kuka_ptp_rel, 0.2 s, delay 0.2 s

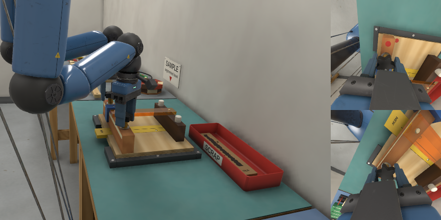R joints -29 -17 125 0 -108 -95, 291 -99 993, 0 0 -100, 83 56 0, 48. L joints -19 -12 121 0 -109 95, 340 126 992, 0 0 -100, 97 -25 0, 47. Torso joints 845. Base. Camera -86 -838 1326, 55 77 -33, 83 -55 10

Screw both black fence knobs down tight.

R: PTP_REL {A1 -0.15, A2 0.06, A3 -0.07, A4 -0.19, A5 -0.07, A6 23.74}
R: GRIP(33.8)
L: PTP_REL {A1 -0.06, A2 -0.01, A3 -0.11, A4 -0.07, A5 0.17, A6 -23.95}
L: GRIP(33.7)
